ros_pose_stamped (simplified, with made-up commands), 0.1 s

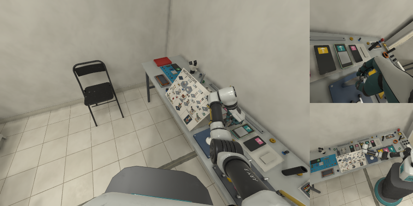R 498 -431 166, 0 0 -100, -42 -91 0, 12, tips 15 34 124, 24 60 126, 6 62 125, -10 42 56, -22 42 51. Base. Camera 70 4 783, 65 7 -76, 10 -99 0
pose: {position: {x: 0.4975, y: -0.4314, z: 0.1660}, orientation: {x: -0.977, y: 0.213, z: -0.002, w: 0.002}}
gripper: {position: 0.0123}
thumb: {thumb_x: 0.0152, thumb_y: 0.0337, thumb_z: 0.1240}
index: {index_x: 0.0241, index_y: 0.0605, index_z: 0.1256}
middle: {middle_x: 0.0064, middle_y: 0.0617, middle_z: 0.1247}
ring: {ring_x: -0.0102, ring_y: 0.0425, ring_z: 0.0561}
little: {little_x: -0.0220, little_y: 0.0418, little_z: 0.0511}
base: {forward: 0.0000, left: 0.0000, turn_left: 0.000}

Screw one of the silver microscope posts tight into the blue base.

pose: {position: {x: 0.4983, y: -0.4316, z: 0.1658}, orientation: {x: -0.925, y: 0.381, z: -0.002, w: 0.000}}
gripper: {position: 0.0000}
thumb: {thumb_x: 0.0182, thumb_y: 0.0463, thumb_z: 0.1204}
index: {index_x: 0.0225, index_y: 0.0525, index_z: 0.1229}
middle: {middle_x: 0.0065, middle_y: 0.0584, middle_z: 0.1235}
ring: {ring_x: -0.0103, ring_y: 0.0430, ring_z: 0.0556}
little: {little_x: -0.0214, little_y: 0.0414, little_z: 0.0513}
base: {forward: -0.0001, left: -0.0001, turn_left: 0.000}
